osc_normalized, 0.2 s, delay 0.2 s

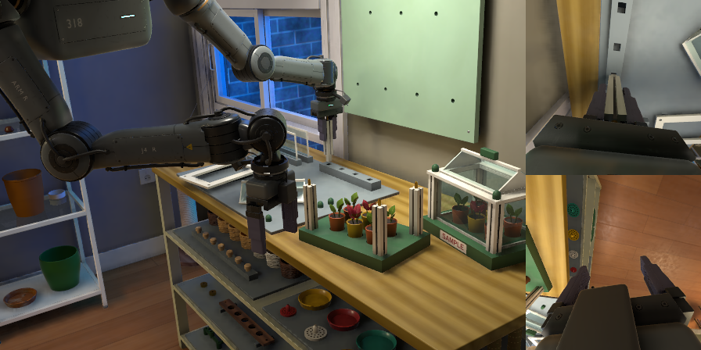R 463 22 176, 0 0 -100, 0 -100 0, 94. L 118 812 135, 0 1 -100, -46 -89 0, 27. Base. Camera 1068 -785 643, -58 75 -32, 80 59 -7

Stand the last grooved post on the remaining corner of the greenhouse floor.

[0.000, 0.000, 0.000, 0.000, 0.000, 0.000, -1.00, 0.170, -0.222, 0.041, -0.003, 0.005, 0.036, 0.98, 0.000, 0.000, 0.000]
